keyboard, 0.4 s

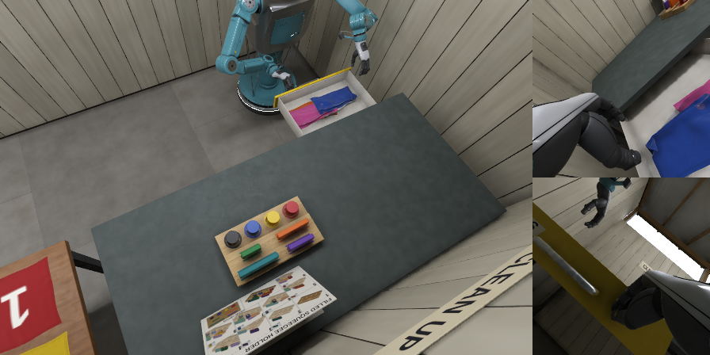R 215 1301 1142, 47 61 -64, 37 -79 -49, 0, tips 15 41 124, 21 52 125, 4 49 124. L 538 1128 1156, 4 100 -7, -48 8 87, 57, tips 15 -11 124, 21 -83 125, 4 -83 126. Base. Camera 2016, 5 91 42, 100 -6 0

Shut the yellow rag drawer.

R> d3 r1 s5
